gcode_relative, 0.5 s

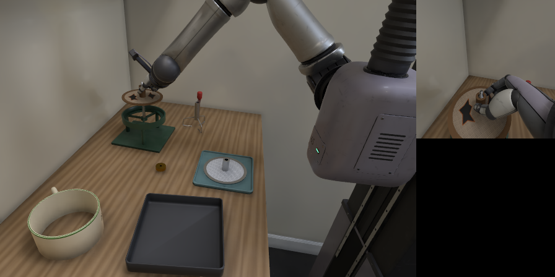R 586 -303 1038, 69 -16 -71, -22 -97 1, 6, tips 13 26 104, 13 53 105, 6 37 55, -8 34 49. Base. Camera 326 477 1359, 4 -85 -52, -99 -9 7

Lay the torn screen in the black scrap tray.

G91 G1 X0.5 Y14.6 Z55.6 A0.1 B0.1 C1.5 S0.0
M100 (middle) 0.1 1.1 -1.5
M100 (ring) 0.0 2.0 -2.4
